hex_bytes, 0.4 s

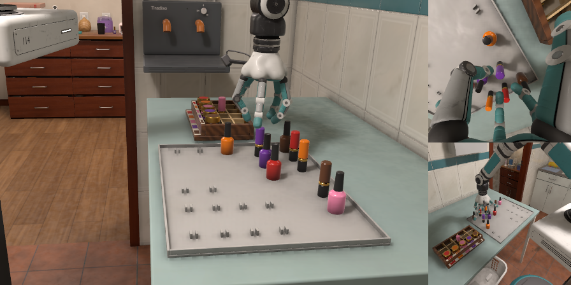R 118 287 1029, -1 100 0, 99 1 14, 48, tips 0 -32 147, 113 -36 129, 19 25 147, -19 26 146, -113 -36 129. Base. Camera 394, 1 33 94, 100 -3 0

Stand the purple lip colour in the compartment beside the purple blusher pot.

8058049567EB7F5801C6B80085D8068008008007C87B68038367BD800800800800800800800
